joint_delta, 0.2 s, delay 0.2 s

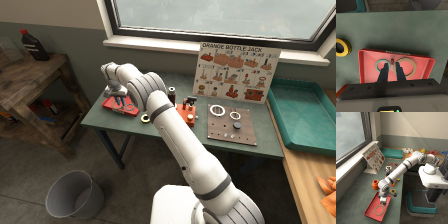R joints -42 61 53 0 66 45, 601 482 47, 1 0 -100, 5 100 0, 19. Torso joints 488. Base. Camera 2 156 684, 65 5 -75, 8 -100 0

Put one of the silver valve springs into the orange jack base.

R531373662500465469505 B500500500
